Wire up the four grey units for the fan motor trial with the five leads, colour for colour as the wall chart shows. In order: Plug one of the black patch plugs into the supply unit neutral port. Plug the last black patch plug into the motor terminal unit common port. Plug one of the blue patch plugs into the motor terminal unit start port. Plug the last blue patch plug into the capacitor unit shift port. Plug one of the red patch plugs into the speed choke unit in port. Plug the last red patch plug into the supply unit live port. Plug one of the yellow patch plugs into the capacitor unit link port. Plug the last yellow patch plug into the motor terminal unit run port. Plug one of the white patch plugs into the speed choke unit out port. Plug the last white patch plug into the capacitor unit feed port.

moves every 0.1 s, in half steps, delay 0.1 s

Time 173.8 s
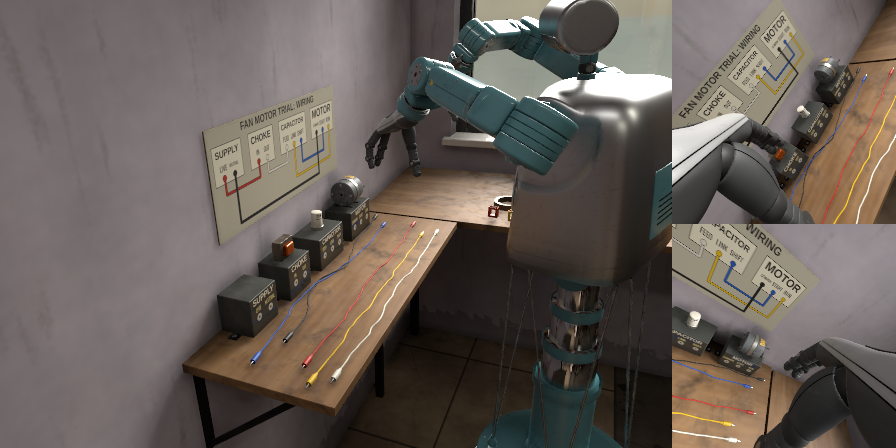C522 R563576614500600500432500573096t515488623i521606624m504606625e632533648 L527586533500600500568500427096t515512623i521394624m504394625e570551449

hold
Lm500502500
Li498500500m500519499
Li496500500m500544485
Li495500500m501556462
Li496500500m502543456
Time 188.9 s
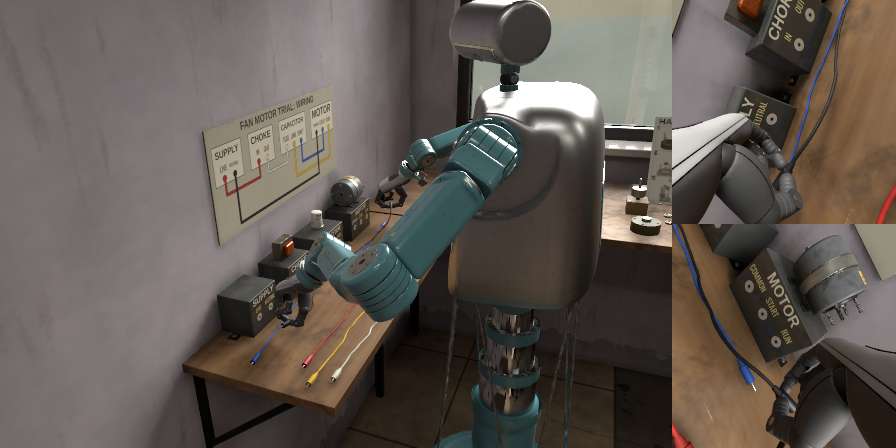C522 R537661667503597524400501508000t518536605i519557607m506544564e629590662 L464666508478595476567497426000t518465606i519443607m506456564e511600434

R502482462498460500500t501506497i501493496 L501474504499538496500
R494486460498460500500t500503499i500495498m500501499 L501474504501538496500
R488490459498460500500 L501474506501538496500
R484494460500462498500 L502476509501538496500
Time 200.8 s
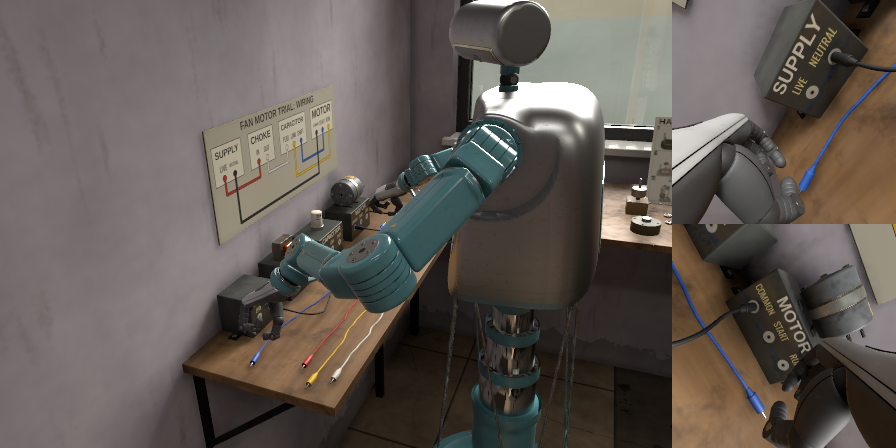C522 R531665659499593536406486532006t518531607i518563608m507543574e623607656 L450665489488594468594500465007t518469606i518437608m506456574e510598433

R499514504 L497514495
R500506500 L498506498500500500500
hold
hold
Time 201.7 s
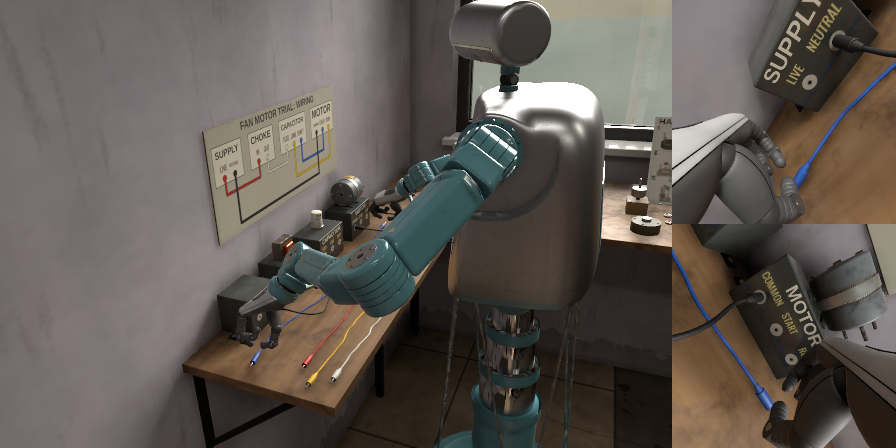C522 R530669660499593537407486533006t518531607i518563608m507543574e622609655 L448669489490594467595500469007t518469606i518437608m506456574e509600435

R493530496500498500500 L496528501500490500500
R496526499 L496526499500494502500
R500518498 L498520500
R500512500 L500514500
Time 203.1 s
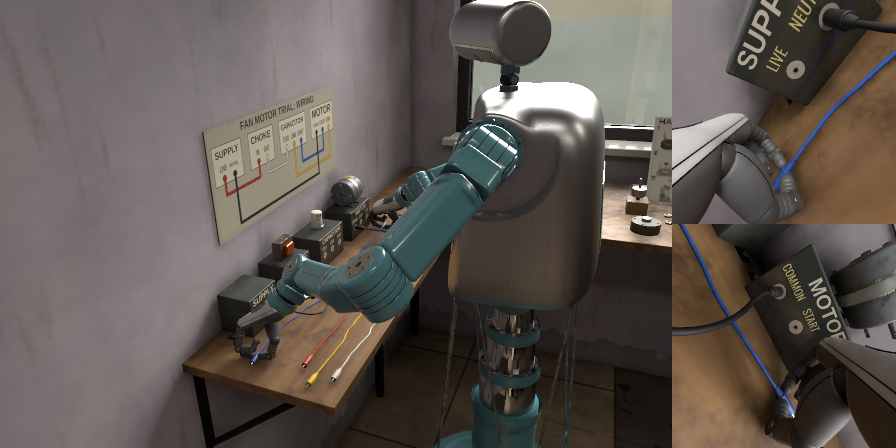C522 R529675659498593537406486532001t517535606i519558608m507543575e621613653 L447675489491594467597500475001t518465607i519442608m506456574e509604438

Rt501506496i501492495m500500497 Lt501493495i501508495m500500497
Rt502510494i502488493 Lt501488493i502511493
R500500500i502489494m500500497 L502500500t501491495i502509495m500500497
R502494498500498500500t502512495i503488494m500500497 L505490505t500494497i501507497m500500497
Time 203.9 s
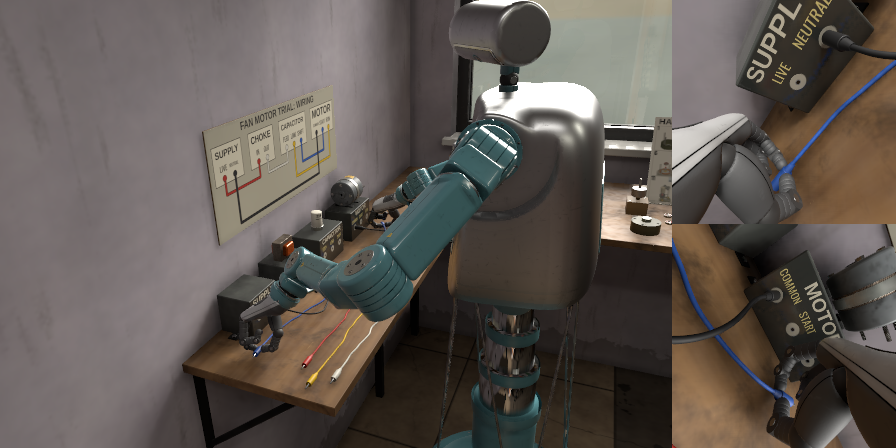C522 R530673659498593536405487527000t517536605i523556608m507543568e622609655 L451669492490594468595500468000t518465605i518443608m507456568e510600435

R503474496498470491500m500500497 L543420552502538498500t501494498i501506497m500500497
R505474497496470491500m500500497 L546432564505540497500t501493497i501507496m500500497e491470492
R505474495496470491500 L548446577505540497500t501492496i501509495
R504474493498468491500 L550464588503540496500t501493497i502508496m500499498
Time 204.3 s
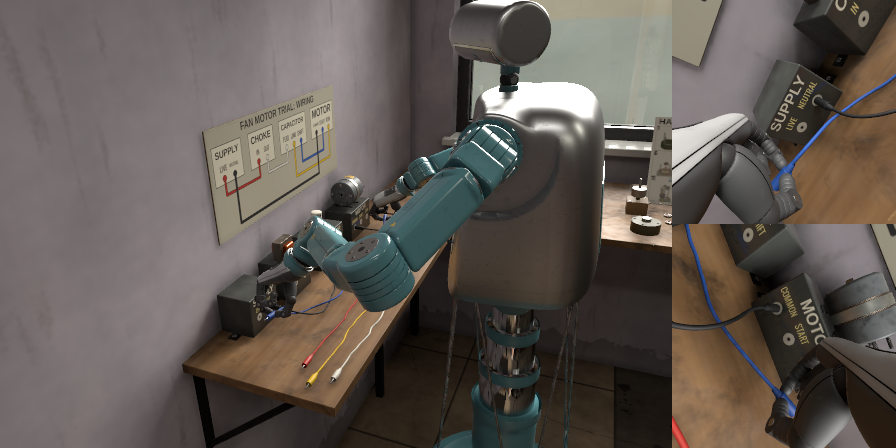C522 R530667658497594533400494507000t518535606i519556608m507543565e624601659 L460654504483595474582500443000t518465606i518443608m507456564e508595433

R503474495498468491500m500501499 L550480594503540496500t501494497i502506496
R504474493498468491500 L548492595503540496500t501496498i501505497
R502474492497466493500 L546498597505540497500
R500476490497466493500 L545500599505540497500t500496498
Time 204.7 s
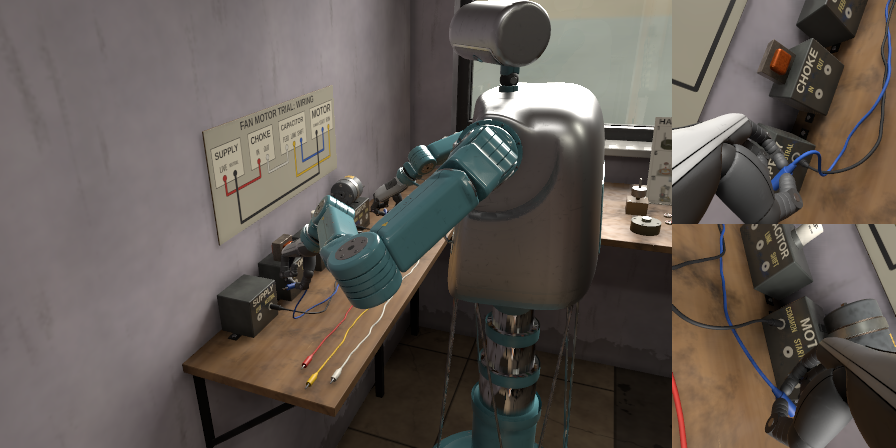C522 R531662656495595531401500483001t518535606i519556608m507544563e624593662 L470650524478596482563499422001t518465606i519443608m507455563e504600442

R500476490499466494500 L546500597505538497500e476522558
R499480485499466496500 L546502597505540497500e476518560
R497482483496466497500 L546500597505540497500e479518565
R496488479496466497500 L546500597505540497500e480518569
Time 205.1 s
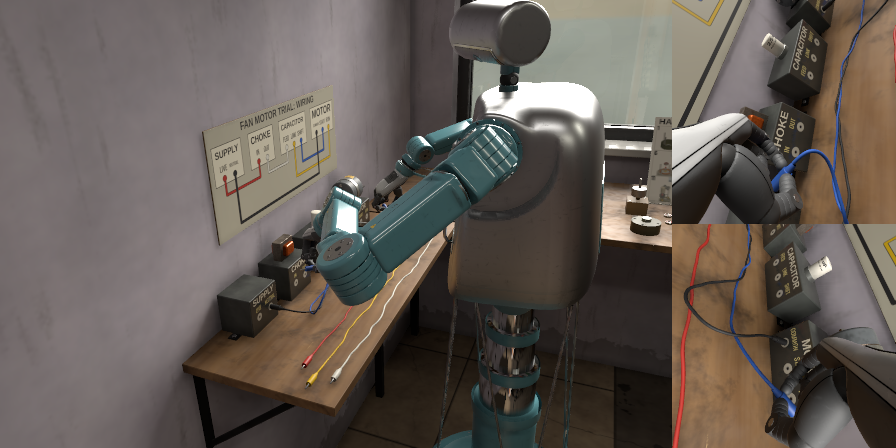C522 R531657653491595528409503460001t518535606i519556608m507544563e624589663 L480650544476597491538501407001t518465606i519443607m507455563e499605455

R492492478496464497500 L546500597504540499500e481514572
R490500478496464497500 L544500597504540499500t501495498
R488504481496464497500 L544500597505540497500
R485512485494464499500 L546500597503540496500
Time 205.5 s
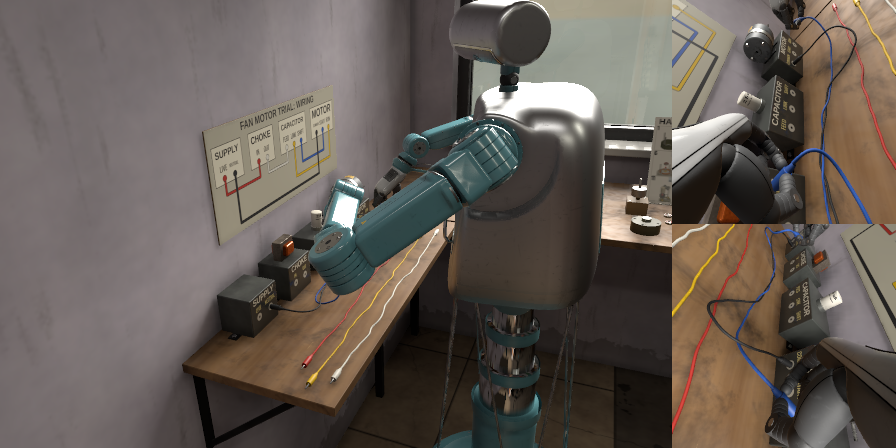C522 R529656649486596523422503438001t518535606i519556608m507544563e620590663 L489650565476597501509503400001t518465606i519443607m507455563e495607471

R484516489494466499500 L544502597505540497500t500494498i501506497
R485518493494466501500 L541510598505540497500t500495498i501505497
R485520495494464501500 L535522597505538497500
R486522497492464500500 L528536595504540499500t501493497i501506496
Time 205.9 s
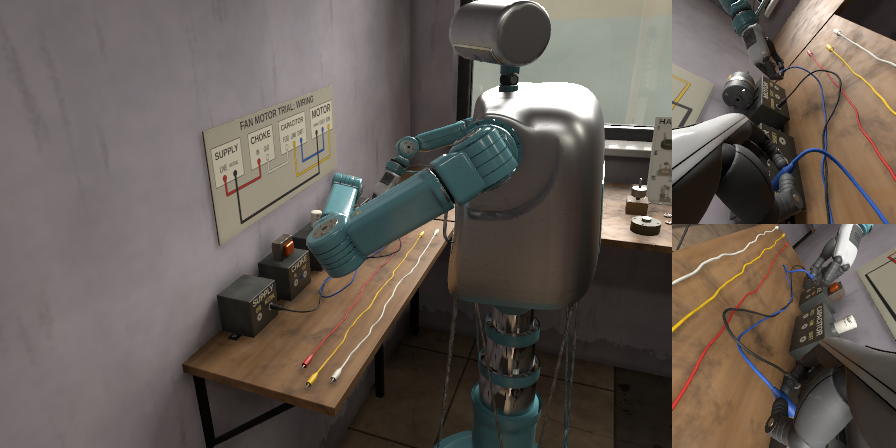C522 R525660646481597514440500420001t518535606i519556608m507544563e614595662 L499652586480598509480505402001t518465606i519443608m507455563e495608489

R486522499492466498500m500501499 L521548590504540499500t501492496i502508495
R485520501494470499500t500507496i501493496e457516491 L512554580504536499500t501491496i502509495
R485520501496476501500t500505497i501495497 L507554567504528499500t501490495i502510494
R488520500498484502500t500505498 L503544546502518498500t502489494i502511493
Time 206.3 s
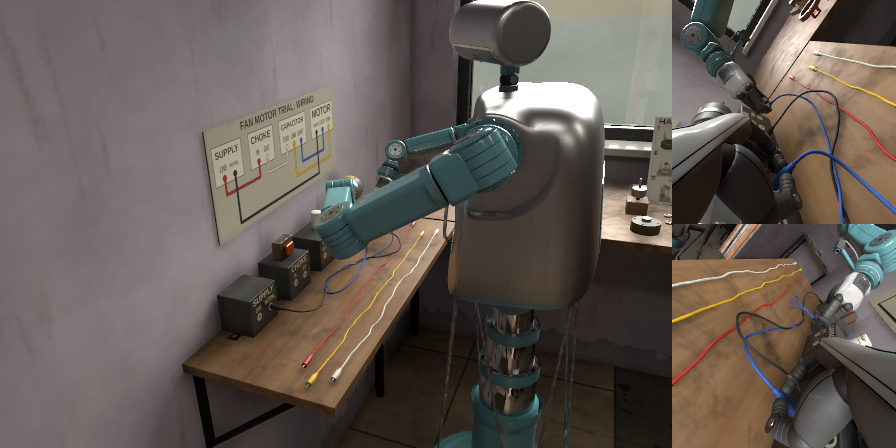C522 R522664646480598504460496408001t518535606i519556608m507545563e606599661 L503662604485598516455508411000t518465605i519443608m507455563e500609507

R490518500 L501530527
R494510501 L500514512500504500500t502488494i502512493
R498504500 Lt501490496i499510494
Lt501494498i498507496m500500499
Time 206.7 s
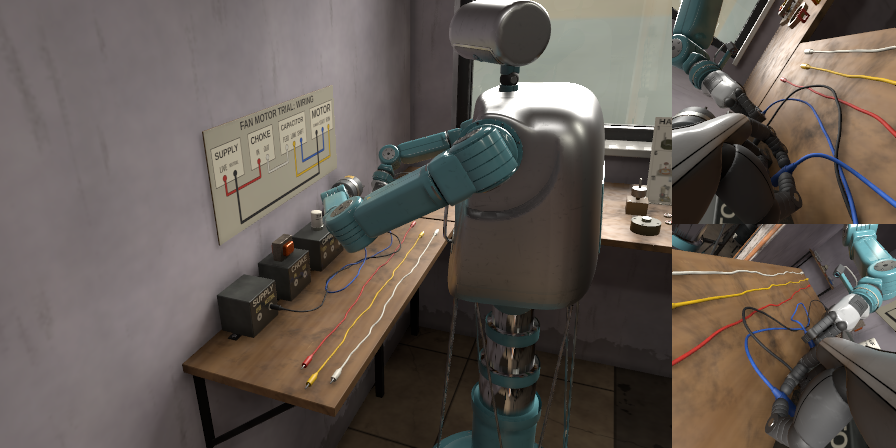C522 R520667646479598503465495407001t518535606i519556608m507545562e603601659 L503667610487598518450509414000t518464605i520443608m507455563e503610512

Lt501495499i501506497
R500500500
Lt501495498
R498500500498500498500 L498500500
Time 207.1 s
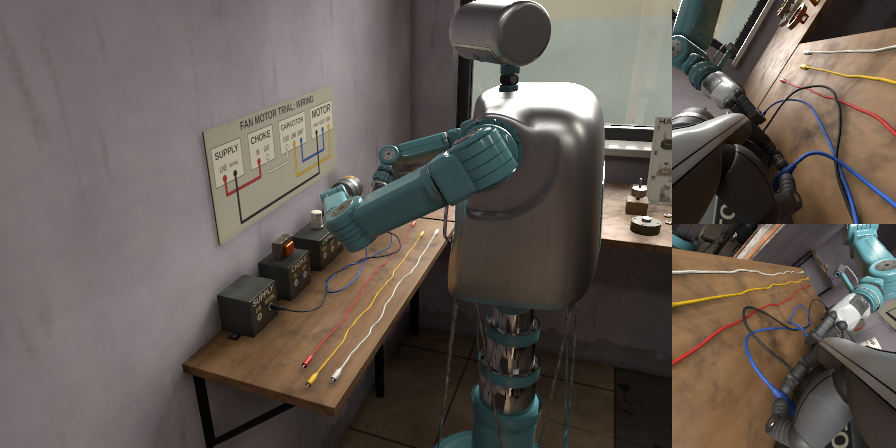C522 R520667646479598503464495407001t518535606i519556608m507545562e603601659 L503667610487598518450509414000t518465606i519443608m507455562e503610512

R493502503494500489500 L490502500496498491500
R489502506491500482500 L484502499493498484500
R487502505495500487500 L485500501495500487500
R489500504 L491500502
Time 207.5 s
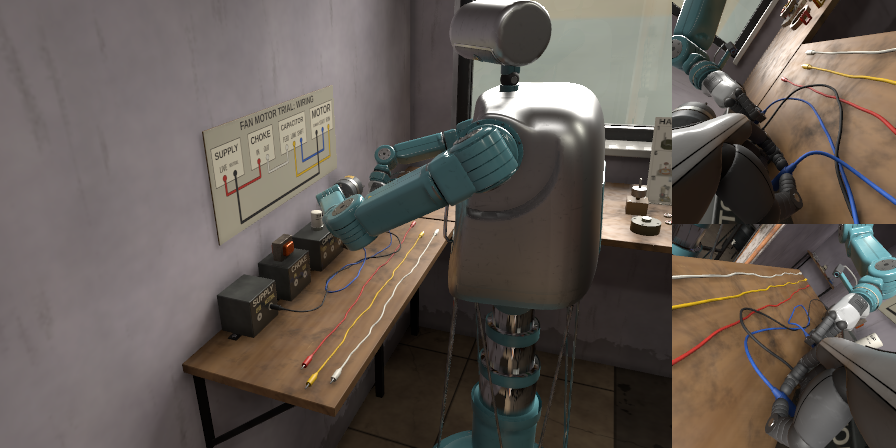C522 R519668646487599499464494407001t518535606i519556608m507545562e597602658 L501667609494599514451510413000t518465606i519443608m507455562e504609515

R493498503500500498500 L493500505
R491500502 L493500507
R491502504 L492500509
R491500502 L494500507
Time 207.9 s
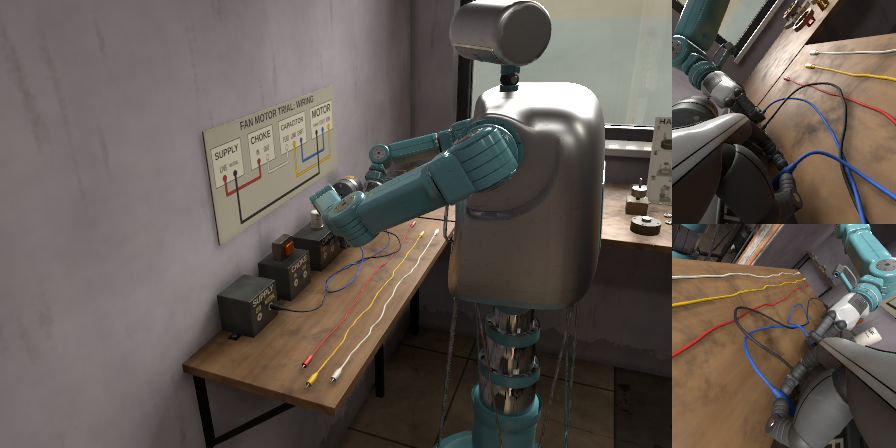C522 R518668647489599498464494407001t518535606i519556608m507545562e594602657 L500667611495599514451510414000t518465606i519443608m507455562e505608517

R493498503t500506497 L495498505
Rt500507496i501493496 Lt500493497i501507496m500500501
R496500501t500508496i501492496 Lt500492496i501508495
Rt501510495i502491495 Lt500490495i502509494
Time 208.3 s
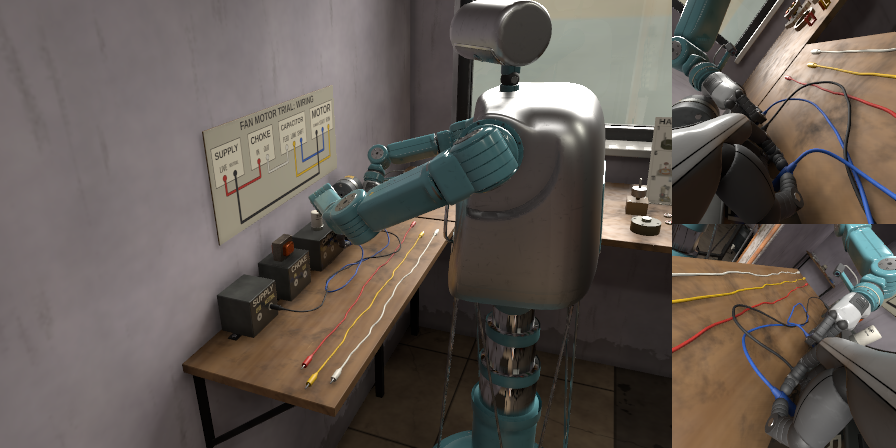C522 R517668647489599499464494407001t518535606i519556608m507545562e594602657 L500667611495599514451510414000t519465606i519444608m507455562e505608518

Rt500511494i502490494 Lt500489495i502510494
R493500503t502518489i504484489m500499501 L494502501t502482490i504517489m500500501
R491500504t503525483i505478483 L489500502t503475483i506523482e496490507
R486498507i506477482 L485500503t503474482i506524481e496484509
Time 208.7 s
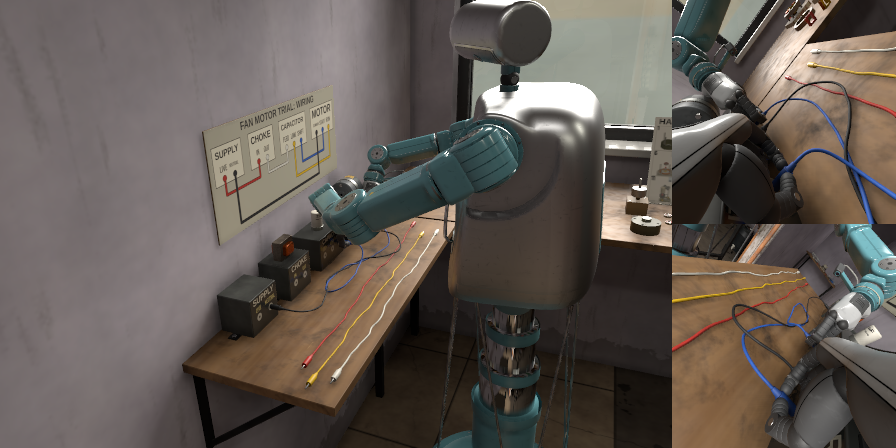C522 R517668647488599499464495407000t518535606i519556608m507545563e594602657 L499667611495599514451510414000t519464606i518444608m507455563e505607518

R486498507t503526482i506476482 L485498503i506524480m500500499e496486509
R486498509i506476481m500501499 L483500503e496490507
R484498509t503526481 L483498503e496490507
R482496511i506476480 L481498504e496488507
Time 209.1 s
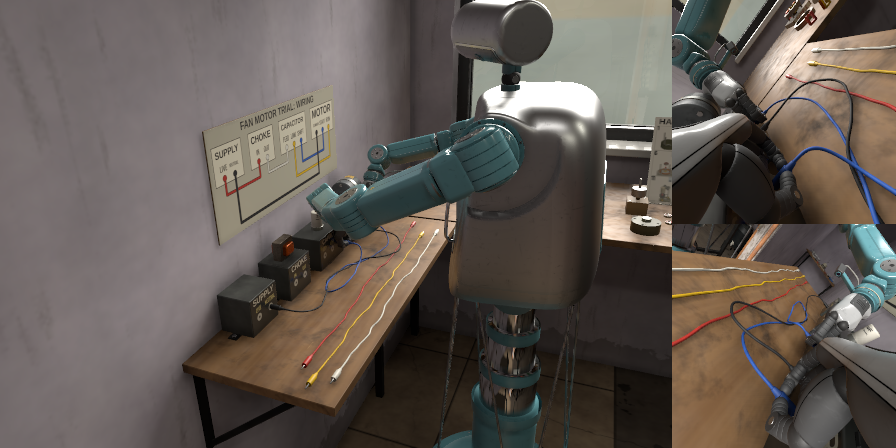C522 R516668647487599500463495407000t518536607i519556608m507545563e593602657 L498667612495599514450510414000t519463606i519443608m507455563e505605520

R482496511 L479498504e496488507
R482496511 L479498502e495492505
R479496512 L479498502
R479496512 L477498503
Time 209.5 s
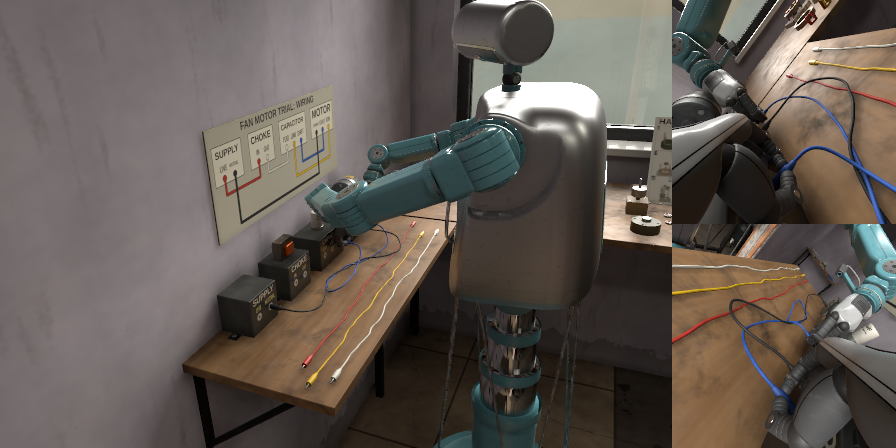C522 R515667648486599501463495407000t519537606i519556608m507545562e593602657 L497667612495599514450510414000t520463606i519443608m507455563e505604521

R480498510
L477498503
L477498503500498500500
R486500507 L483498503
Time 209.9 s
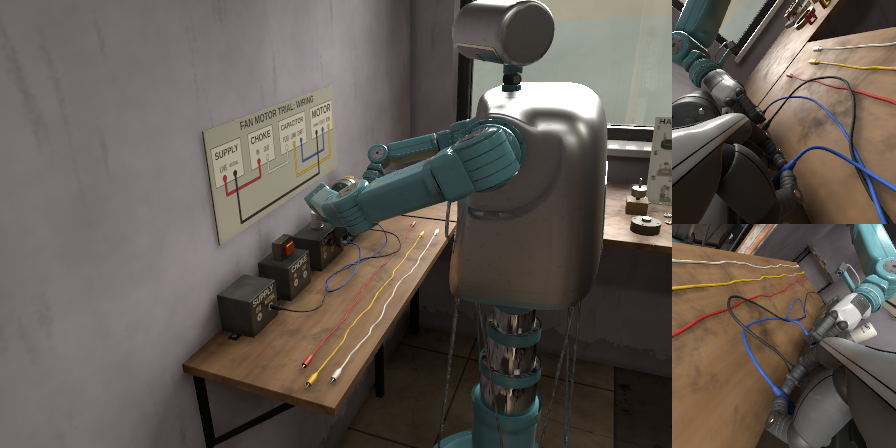C522 R515667648485599502462496407000t519537607i519556609m507545562e593602657 L497667612495599514450510414000t520463606i519443608m507455563e505604522

R493502503 L492500500
R496502501 L496500501
L496500501
hold
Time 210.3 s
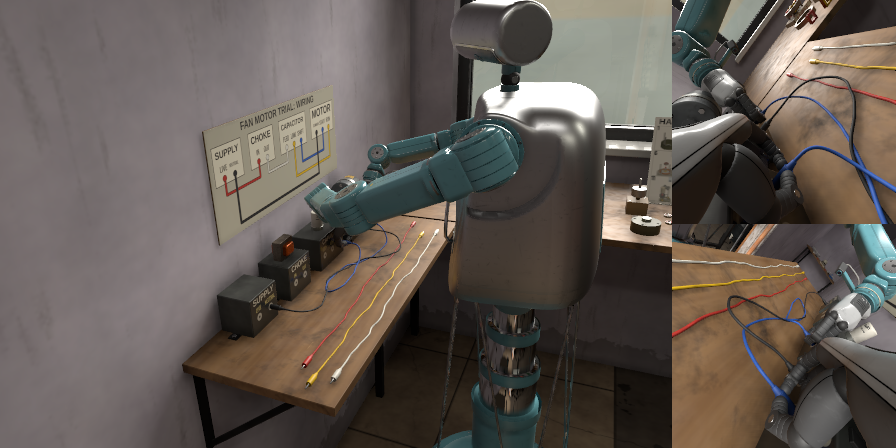C522 R515667648485599502462496407000t519537607i519556609m507545562e594602657 L497667612495599514450510414000t520463606i519443608m507455563e505604521

hold
R496502501t501514491i503486491 L496500499t501486492i503514492
R498498502t501500500i500499500 L498500500t501500500i500501500
R502490500t500499500i500501500 L500490498t500501500i500499500
R504480499t500498500i500502500 L502478492500498500500t500502500i500498500
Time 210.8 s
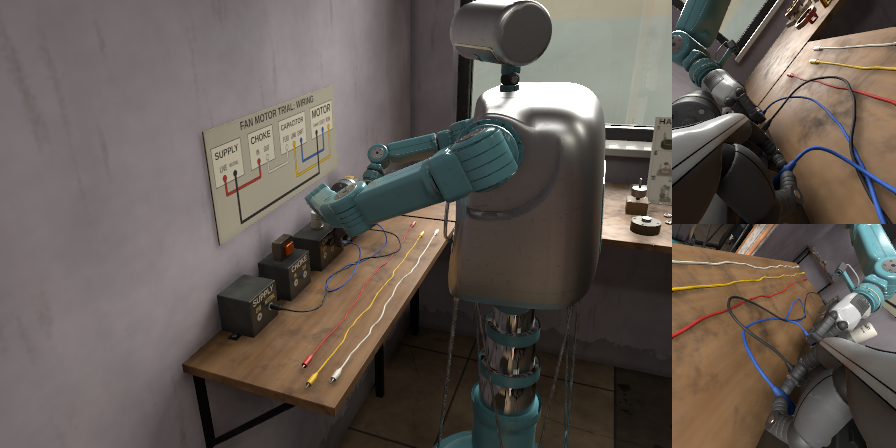C522 R515667648486599501463496407001t519536607i518557609m507545562e594602657 L497667612495599514451510414000t520464607i518443609m507455563e504604520

R513470497497502495500t500498499i500502499 L507466477500494500500t500502499i500498499
R522462494500512498500t500496500i500505500m500499502 L515456458498488502500t500503500i500496500m500500501
R528466493502522498500t499496500i499505499m500499505 L517454434497476504500t499504500i500496500m500501505
R528472493504530501500m500499506 L519460416495468503500t498503500m500501506
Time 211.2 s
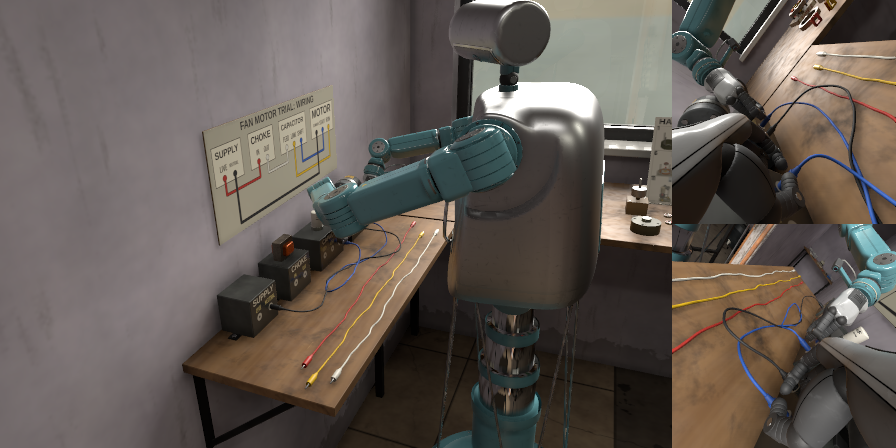C522 R518660648488599501458496409005t519533606i518560609m507545563e600598660 L499659606493599513456508410004t520466606i518440608m507455563e495600507

R527478495504534501500t499499500m500500506 L513470405495464503500i499499499m500500506
R529480496504536501500m500500506 L504478401495462503500m500500506e475484401
R533484499506536501500m500500505 L492488400495460503500m500500505e487494403
R535486501506536501500m499499504 L483492401495462503500m500500502
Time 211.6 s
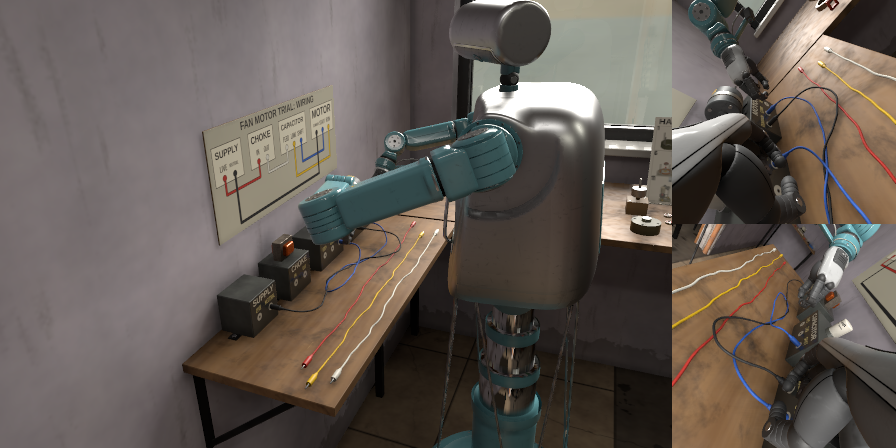C522 R524656647488599508437499423007t518531607i518563608m507544571e613593663 L500654586486599507481504402006t518468606i518438608m507456571e489596486

R533488507506536501500m499500502 L479496402495462503500m500500502
R533492509506536501500 L477500401495462503500
R533494511506536501500i500499500m500500501 L477502401495462505500
R534496511504538501500 L475500401495462505500
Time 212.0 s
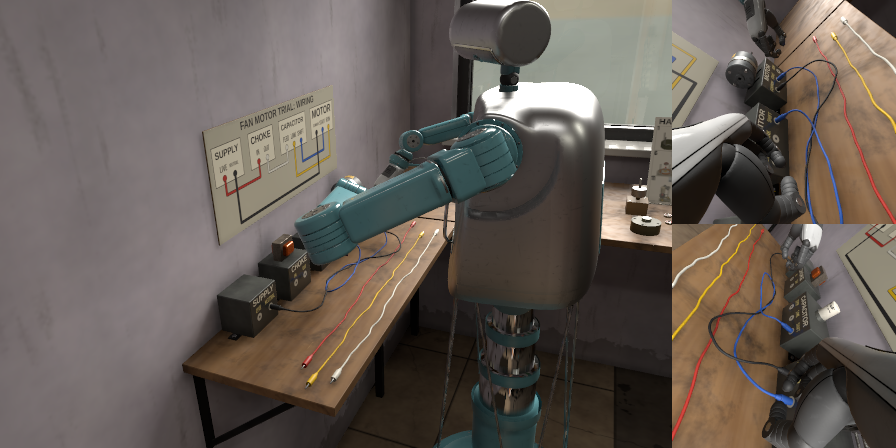C522 R531654649491598516419501442007t518531607i518563608m506544574e623587664 L495653564483598500509502400006t518468606i518438608m507456573e491598467

R534498513504538501500 L475500403495462505500
R532498515506536501500 L475500403495462505500e523488427
R529500516506536501500 L477502401495462505500e525484429
R531502517506536499500 L475500401495462505500
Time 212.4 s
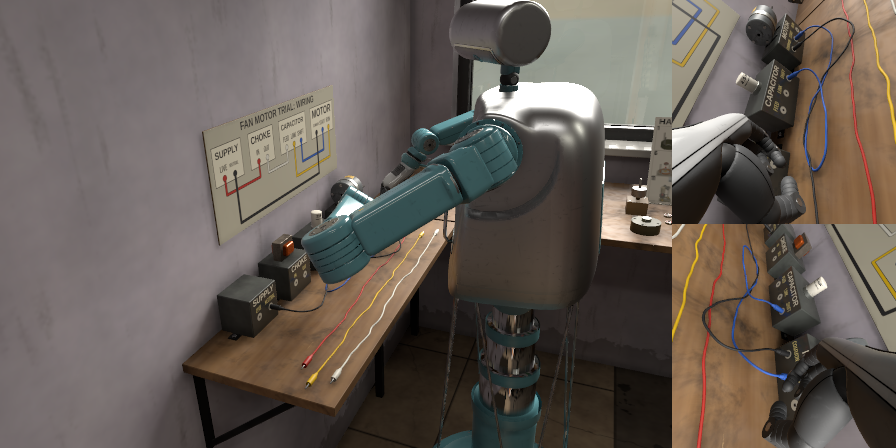C522 R538653652495598521406502465007t518531607i518563608m506543574e630582663 L489653543480598492536500407006t518468606i518438608m507456573e496596451

R531506517506536499500 L475502401495462505500
R530508514506538501500 L475500403495462505500
R528514514506538501500 L475502403495462503500
R526518513506536501500 L475502401495462505500
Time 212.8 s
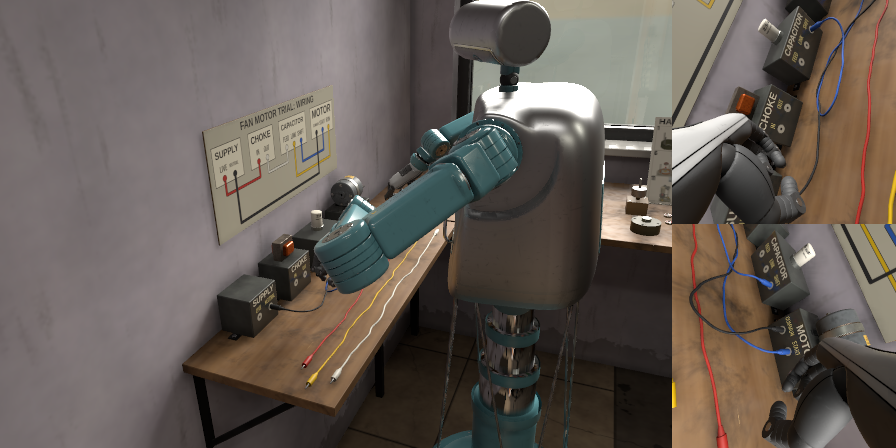C522 R545654655501597526400503491007t518531607i518563608m506543574e634580663 L484653523480597483560499420006t518468606i518438608m507456573e503592437

R524522513506536501500 L475510401493462505500
R522524511506538501500 L477520403493462505500
R521528508506538501500 L478532408495462505500
R517530506506536501500 L481542412495464505500
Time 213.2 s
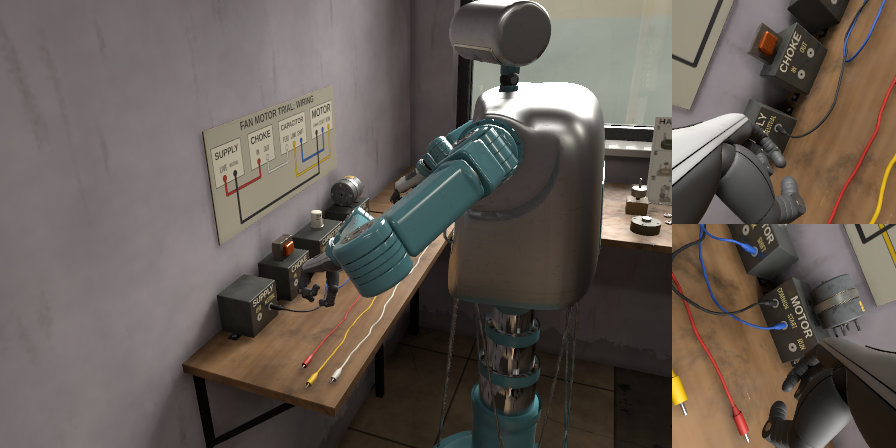C522 R550659658507595529402502518007t518531607i518563608m506543574e633583662 L479656502483595474580498440006t518468606i518438608m507456573e511588428

R515530505506532501500e484526499 L483548421495468503500
R513530505506526499500 L487550434497474504500
R509528506504516499500 L493540456497484504500
R508526502502508500500 L497526473498492502500
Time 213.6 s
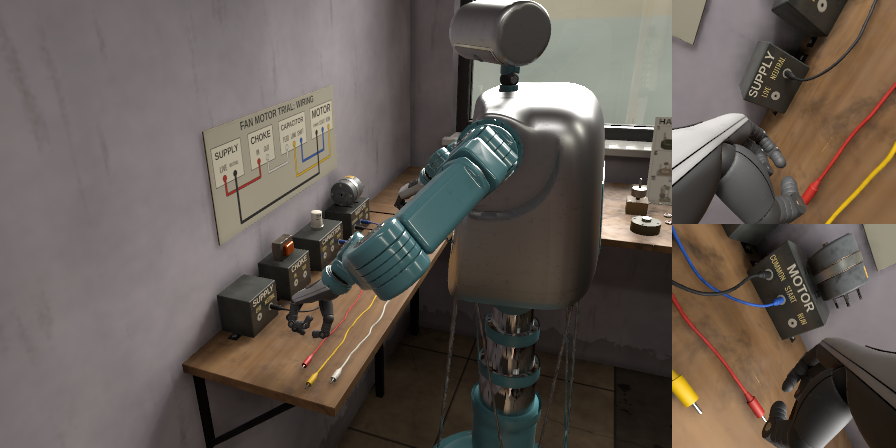C522 R554665659513594531408500538007t518531607i518563608m506543574e630589662 L476665486486594469591500458006t518468606i518438608m507456573e514588425

R506514501 L498512489
L499504496
hold
R500500500
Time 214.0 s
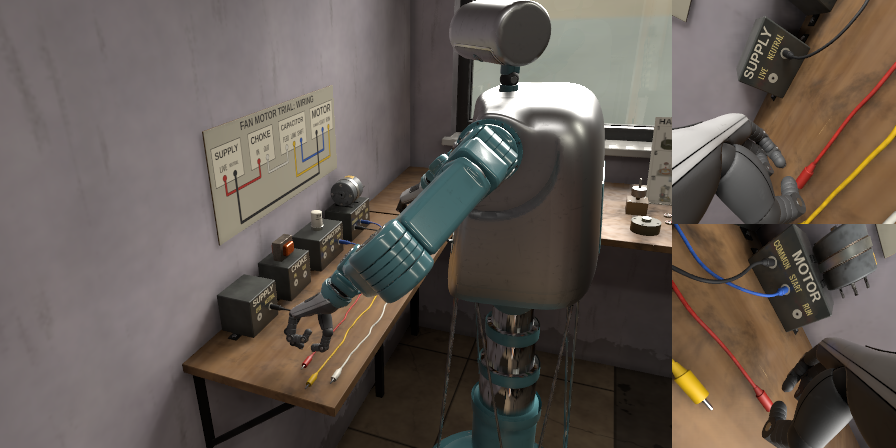C522 R555668659514594531409500540007t518531607i518563608m506543574e630589662 L475668483487594468592500460006t518468606i518438608m507456573e514588425

hold
R498504500 L500504502
R496512499 L499512504
R496524499 L499522504e492510511
R496534499500500498500 L501532504502498500500e489512512
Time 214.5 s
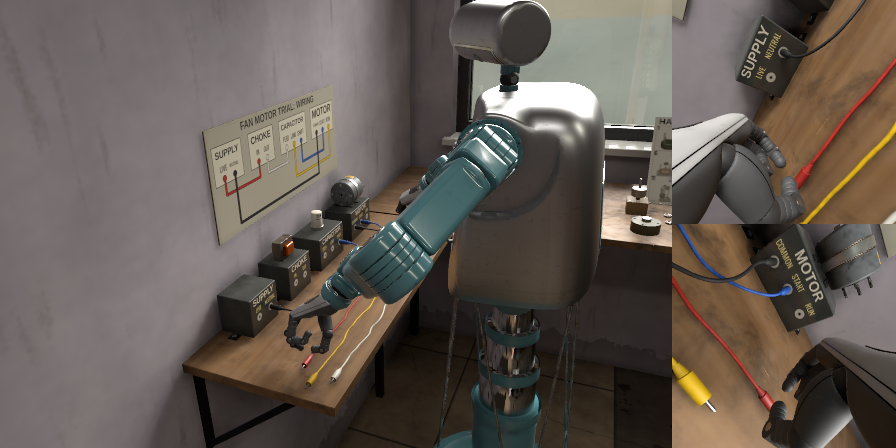C522 R554670659514594531408500540007t518531607i518563608m506543574e630591661 L475670484487594468592499460006t518468606i518438608m507456573e514589426

R496534499 L500532502
R498526500 L500526500
R500516500 L500516500
hold
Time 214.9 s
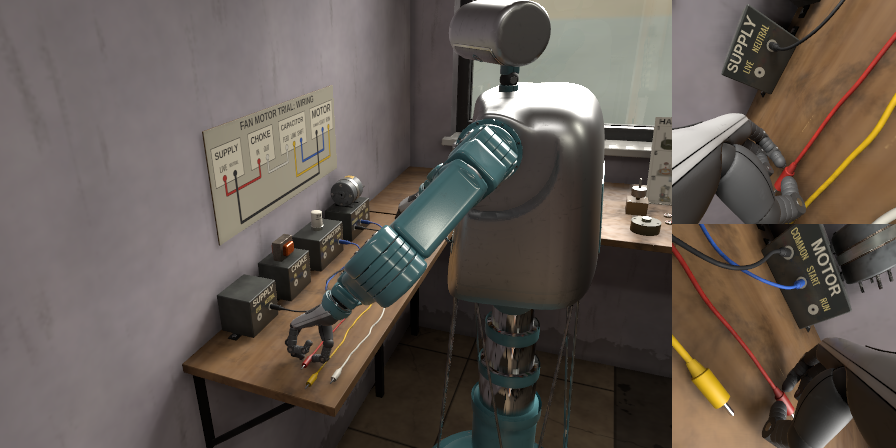C522 R554676659515594531409501540007t518531607i518563608m506543574e628595661 L475675484487594468592500461006t518468606i518438608m507456573e513591427

hold
hold
hold
Rt500505500i501495500 Lt499495500i500505500
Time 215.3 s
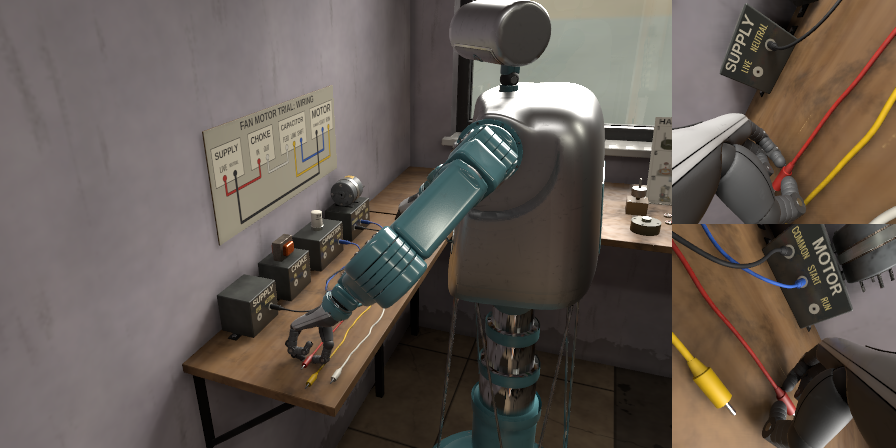C522 R553676659514594531409500540007t518531607i518562608m506543574e628595661 L475676484487594469592500461006t518468606i518438607m507456573e513591428

hold
hold
Rt500501500i500496501 Lt500501500i500502500
Rt500501498i500497498m500500499 Lt501498498i501504498
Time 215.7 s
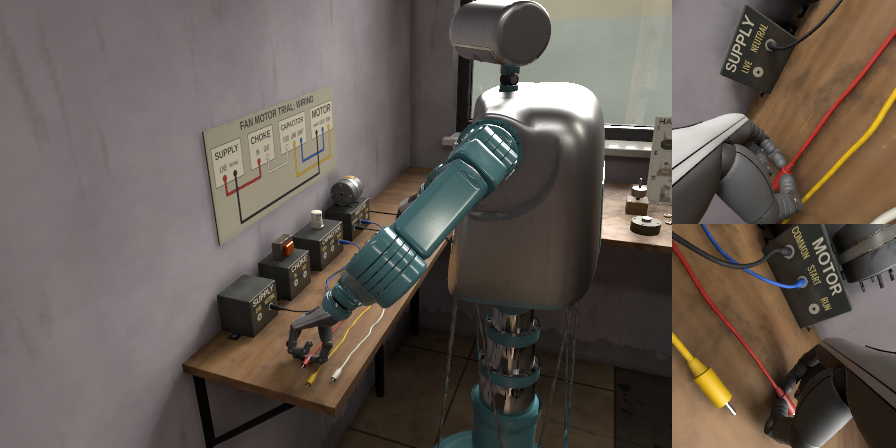C522 R553676659514594531409500540001t518535607i519559608m506543574e628595661 L475676484487594469592500461001t517465606i518441608m507456573e513591428

Rt500506496i501492496m500500497 Lt502493496i502509496m500500497
Rt501511493i502490493 Lt502488494i503511494
Rt501509495i502492495m500500497 Lt501491495i502509495m500500497
R498496498500498500500t501509495i502491495m500500497 L502496500500502500500t500491496m500500497
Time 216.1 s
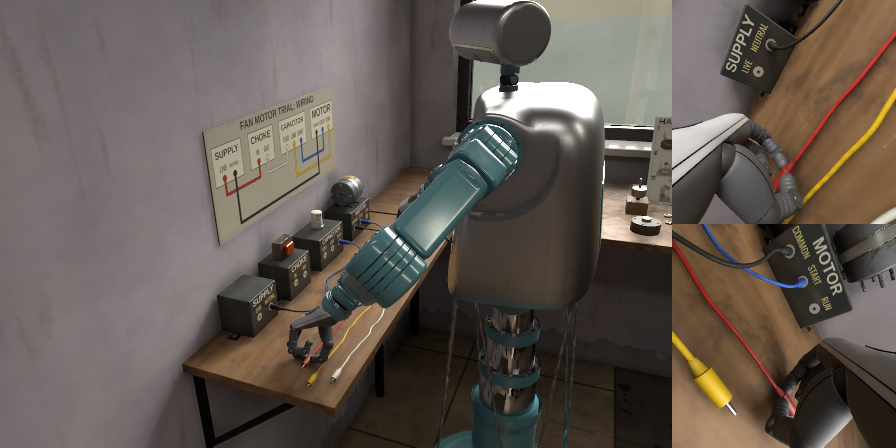C522 R554676659514594531408501540000t518536605i519557607m506543571e628595661 L475675484486594469592500461000t518464605i522443607m507456571e513591428

R495486493500496500500t501505498i501494497m500500497 L502490502500504498500t501491496i499510495m500500497
R487466483498492500500t500503499i500495498m500500497 L497478504498510498500t501492496i499509495m500500497
R481446472498484500500t500502499i500497498m500500497 L495470503499518496500t501496498i499506497m500500497
R473428462498474502500m500500497 L497468504499524494500i500505497m500500497
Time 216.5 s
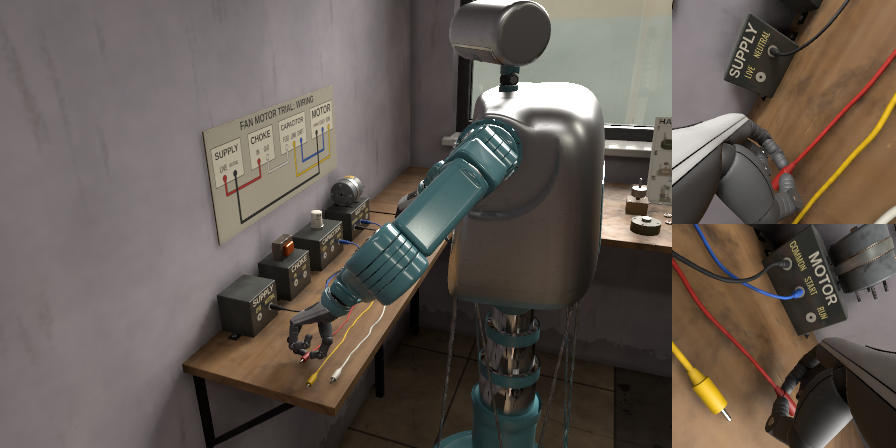C522 R551670655512594531406501534000t518535605i519557607m506543568e628593661 L475672485486594469589498454000t518465606i518443608m507456567e513588426

R467420450496468501500t500505499i501494498m500500497 L497464504500530492500m500500497
R461422439496466501500m500500497 L497462505500532492500m500500497
R454434427496464499500 L494460507500534492500
R447454418496464499500t501505498m500501498 L494462507500534492500
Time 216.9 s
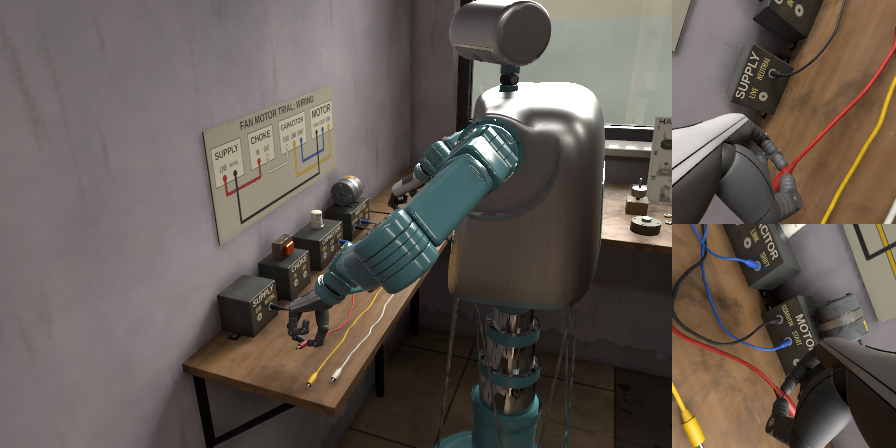C522 R544655645505595531401501514000t517535606i518557608m506544564e628589663 L474665486485595471578494438000t518465606i519443608m507456564e516583423

R444472413496464501500 L494464509499534494500m500499499
R445488409496466501500e434538493 L493464513499534494500
R443496407496466501500 L491464514499536496500
R443498407496464501500 L490468518499536496500
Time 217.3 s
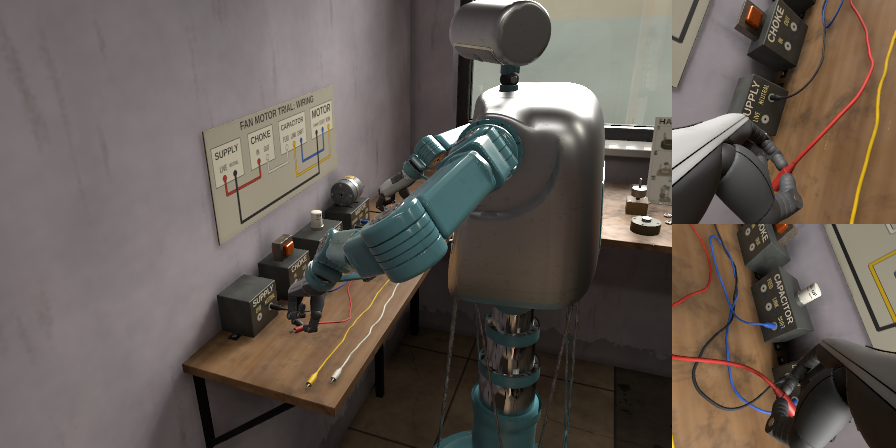C522 R531650624496596528401501485001t518535606i518557608m506545563e612598661 L473656489482595475557490419001t518465606i519443608m507455563e519576420

R444500405494464501500 L489472522501536496500
R443500407496464501500 L486476528501536496500
R443500407496464501500 L484484529501538496500
R443500407496464501500 L483494533503538496500
